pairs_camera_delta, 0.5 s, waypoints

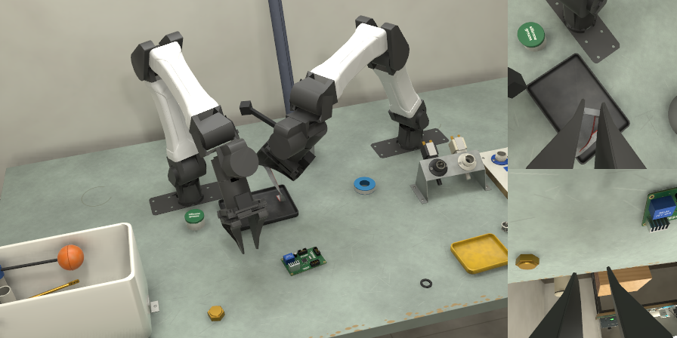R -11 160 1276, 30 95 2, 92 -30 24, 28. L 7 -26 1386, -43 48 76, 51 -57 65, 16. Camera 984, -8 -79 -61

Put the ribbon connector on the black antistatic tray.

R: position x=-47 y=-2 z=-11 rotation rx=-0.4 ry=-2.4 rz=+0.1 | L: position x=-34 y=+78 z=+35 rotation rx=-0.4 ry=+0.4 rz=+0.7 grip=-10
